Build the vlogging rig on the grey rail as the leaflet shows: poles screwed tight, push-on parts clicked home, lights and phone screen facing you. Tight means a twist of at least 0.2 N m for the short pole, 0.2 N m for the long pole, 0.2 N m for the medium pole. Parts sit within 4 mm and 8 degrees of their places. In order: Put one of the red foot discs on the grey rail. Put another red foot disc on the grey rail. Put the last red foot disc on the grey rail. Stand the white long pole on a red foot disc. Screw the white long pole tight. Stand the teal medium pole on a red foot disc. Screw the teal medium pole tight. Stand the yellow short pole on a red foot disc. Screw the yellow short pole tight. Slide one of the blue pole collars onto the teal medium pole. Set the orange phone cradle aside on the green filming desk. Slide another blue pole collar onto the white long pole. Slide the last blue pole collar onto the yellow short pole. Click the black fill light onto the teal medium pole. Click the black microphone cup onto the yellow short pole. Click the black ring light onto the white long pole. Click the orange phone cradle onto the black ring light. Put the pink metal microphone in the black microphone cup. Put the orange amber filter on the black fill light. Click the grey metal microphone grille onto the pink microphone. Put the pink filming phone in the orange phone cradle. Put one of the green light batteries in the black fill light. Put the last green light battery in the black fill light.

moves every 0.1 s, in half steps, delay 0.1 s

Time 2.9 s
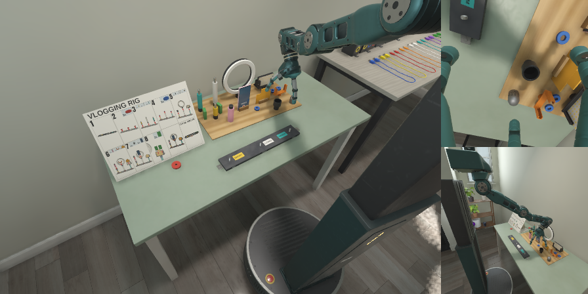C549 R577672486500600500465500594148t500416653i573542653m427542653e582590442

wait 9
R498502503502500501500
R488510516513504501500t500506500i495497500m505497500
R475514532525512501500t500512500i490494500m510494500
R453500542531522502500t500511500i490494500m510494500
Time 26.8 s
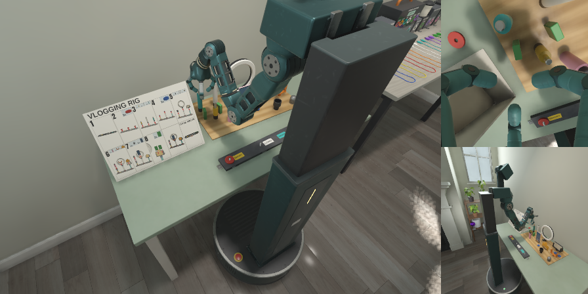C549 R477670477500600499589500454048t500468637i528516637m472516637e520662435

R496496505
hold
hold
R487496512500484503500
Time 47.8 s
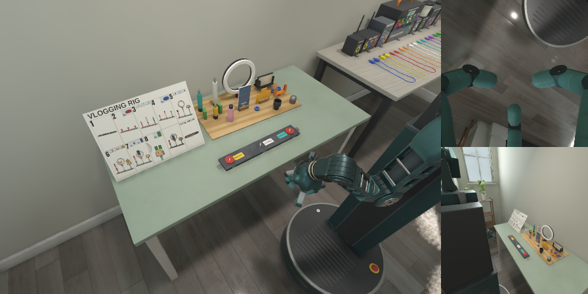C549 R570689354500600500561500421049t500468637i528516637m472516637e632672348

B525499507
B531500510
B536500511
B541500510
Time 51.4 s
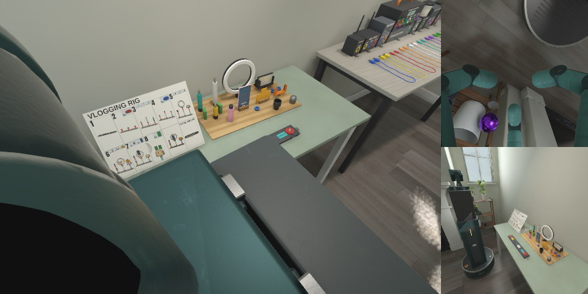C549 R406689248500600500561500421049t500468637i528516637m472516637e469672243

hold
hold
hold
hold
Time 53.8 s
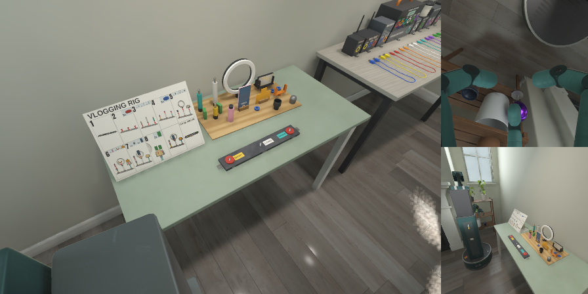C549 R369689239500600500548500412049t500468637i528516637m472516637e430672224

B536498431
R497500501 B538497428
B540497423
B541497422
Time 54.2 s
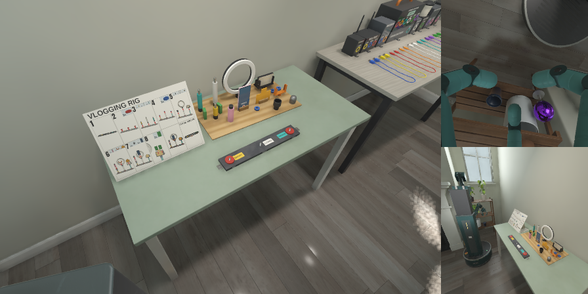C549 R358689253500600500529500404049t500468637i528516637m472516637e414672225

B542497421
B542496419
B542496419
B541496422
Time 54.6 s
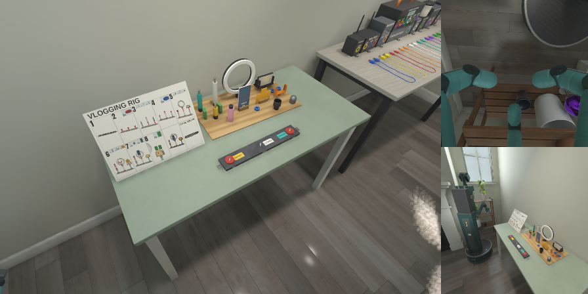C549 R347689274500600500501500400049t500468637i528516637m472516637e392672233

B541497425
B539497427
B537497430
B535497434
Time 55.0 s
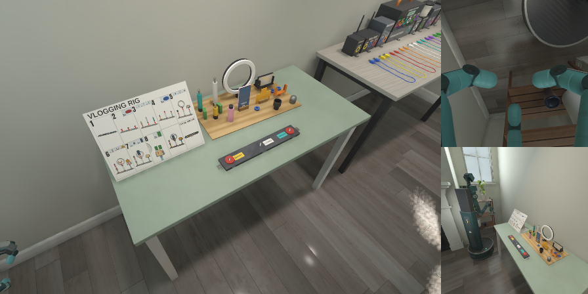C549 R343689291500600500480500402049t500468637i528516637m472516637e380672240

B532497440
B529498446
B525498454
B522498460
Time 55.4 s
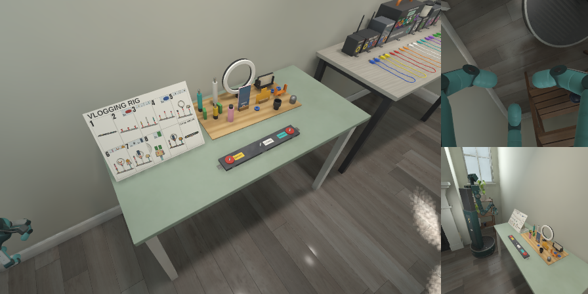C549 R343689308500600500462500408049t500468637i528516637m472516637e370672251

B518498467
B513499475
B508499483
R501500497 B504499489
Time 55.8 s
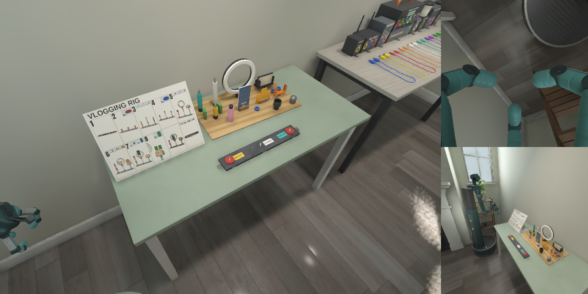C549 R344689317500600500452500412049t500468637i528516637m472516637e364672257

B504499493
R499498498 B509499490
B519499483
B529498477
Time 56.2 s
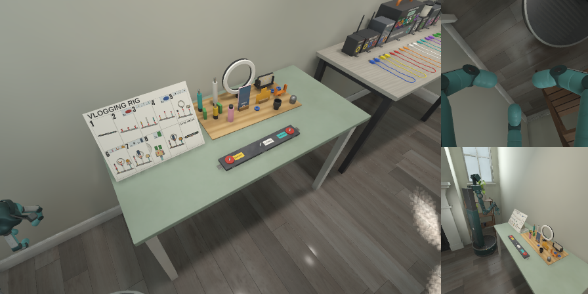C549 R345689319500600500450500414049t500468637i528516637m472516637e363672259

R496504504 B538498473
B546498468
B553498462
R501500502 B558498457
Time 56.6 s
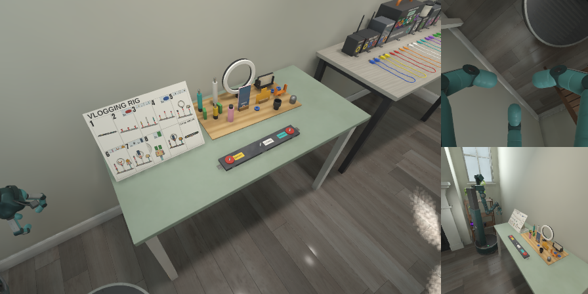C549 R340689333500600500441500419049t500468637i528516637m472516637e352672271

B563497452
B565497448
B567497447
B566497447
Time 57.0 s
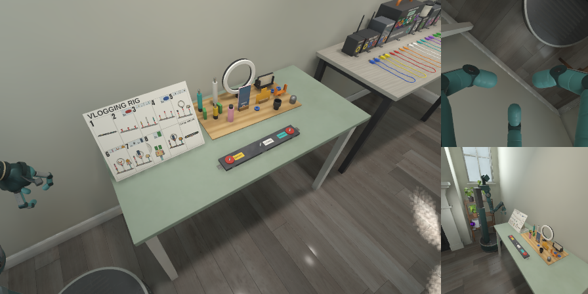C549 R335689356500600500429500429049t500468637i528516637m472516637e337672293

B565497448
B561498451
B557498455
B551498458
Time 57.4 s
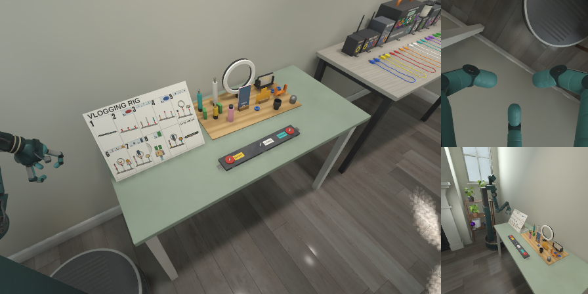C549 R332689382500600500419500442049t500468637i528516637m472516637e324672319

B544499464
B535499472
B526500478
B516500487
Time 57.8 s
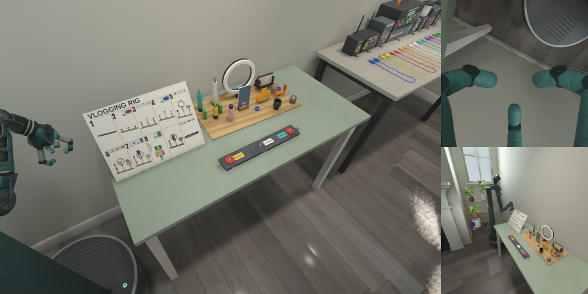C549 R334689399500600500412500452049t500468637i528516637m472516637e318672338

R499498497 B507500495
hold
hold
hold
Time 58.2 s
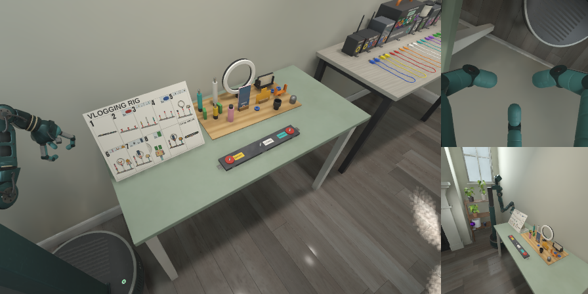C549 R334689403500600500411500454049t500468637i528516637m472516637e317672342

hold
hold
hold
hold
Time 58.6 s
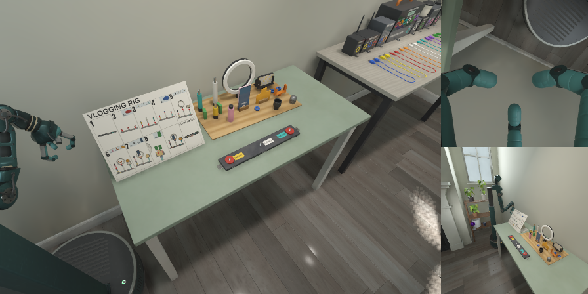C549 R334689403500600500411500454049t500468637i528516637m472516637e317672342

R512502515498498499500
R525508535495496497500
R539512555493492496500
R549512569494490494500
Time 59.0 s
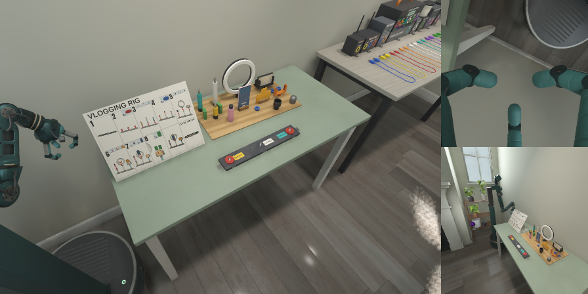C549 R337690406501600498412500453049t500468637i528516637m472516637e318671346

R559512572493490493500
R563512573493490493500
R568510569496490495500
R572508566498492496500
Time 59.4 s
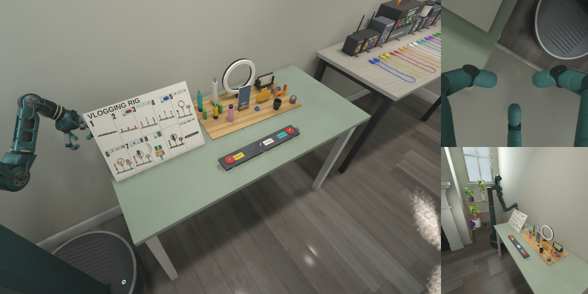C549 R349693422506600492416501446049t500468637i528516637m472516637e322668360

R577508562498494499500
R578510561
R577518558508502503500
R571526556513508506500
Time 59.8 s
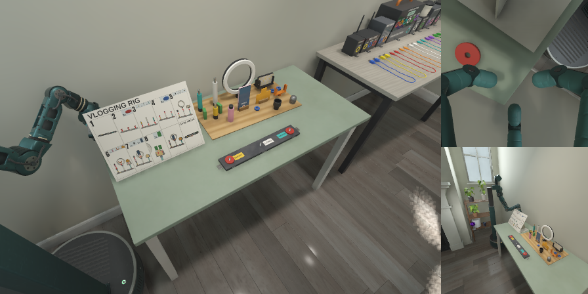C549 R368695437506599490418500443049t500468637i528516637m472516637e332660374

R554536550514512509500
R536540541512512507500
R517540525510508504500
R505532510
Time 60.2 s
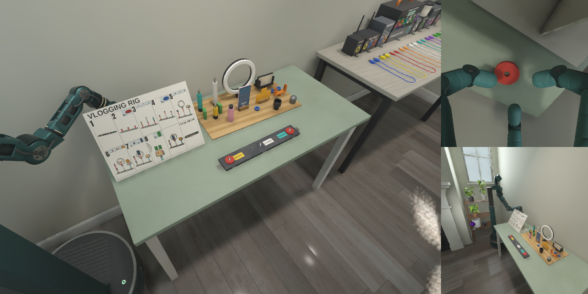C549 R378702446500600497414499449049t500468637i528516637m472516637e337656379

R499520502503502499500
hold
hold
hold
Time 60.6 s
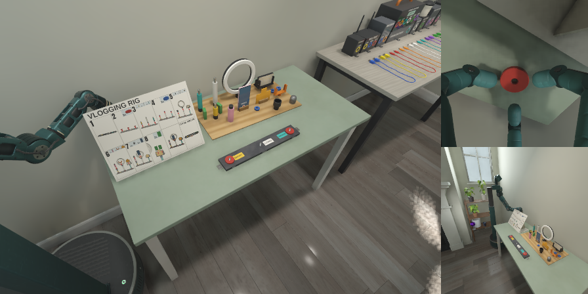C549 R378707448500600500413500450049t500468637i528516637m472516637e337656379

R500512500500496500500
R499522502500494500500
R499522502
R500516500501498498500
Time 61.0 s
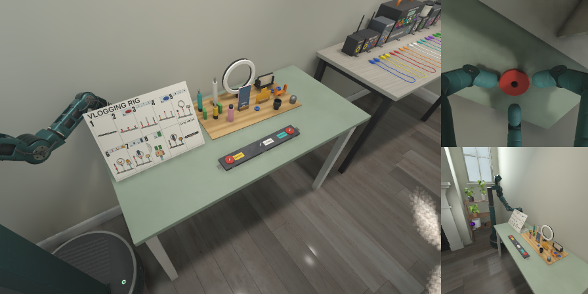C549 R378709448500600500414500448049t500468637i528516637m472516637e337656379

R500512500
R500510500500500500500
hold
hold
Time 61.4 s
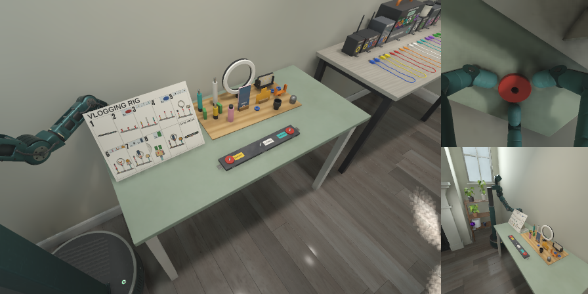C549 R378712448500600500415500448049t500468637i528516637m472516637e337656378

R500500500
hold
hold
R500502500
R500504500
hold
R500504500
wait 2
Rt500505499i496497499m504498499
R500500500
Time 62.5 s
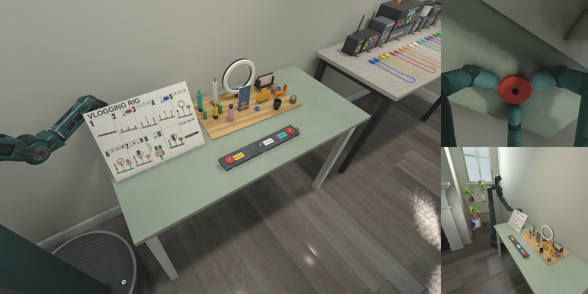C549 R378713448500600500415500448049t500468637i529516637m472516637e337656378

R500494500
R500488500t500505500i496497500m504497500
R500484500t500506500i496498500m504498500
R500484500i496498500m504498500
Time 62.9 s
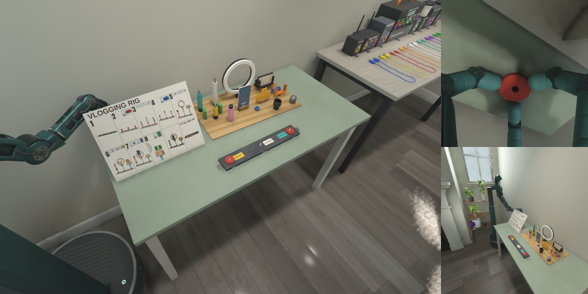C549 R378711448500600500415500448037t500474637i523514636m477514636e337656378

R500490500t500503500i496498500m504498500
Rt500502500i496498500m504498500
Rt500502500i496498500m504498500
Rt500503500i496498500m504498500
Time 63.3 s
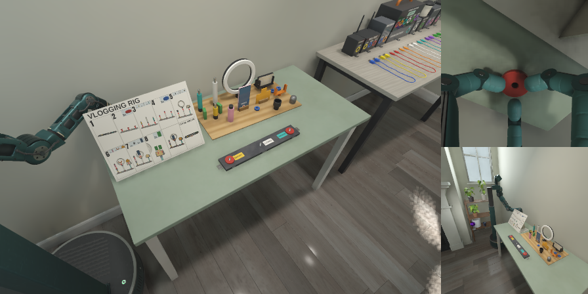C549 R378709448500600500415500448027t500479637i519511636m481511636e337656378

Rt500504500i496498500m504498500
Rt500504500i496498500m504498500
Rt500504500i496497500m504498500
Rt500504500i496497500m504498500
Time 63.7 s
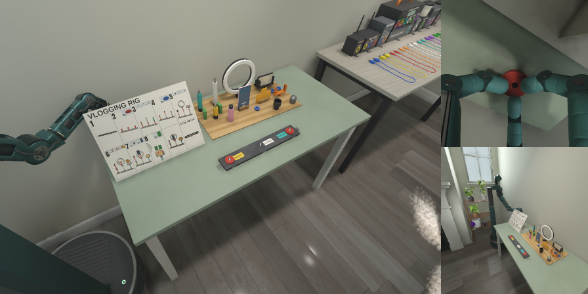C549 R378709448500600500415500448017t500483637i515508636m485508636e337656378

Rt500504500i496497500m504497500
Rt500505500i496497500m504497500
Rt500505500i496497500m504497500
Rt500494500i506503500m494503500
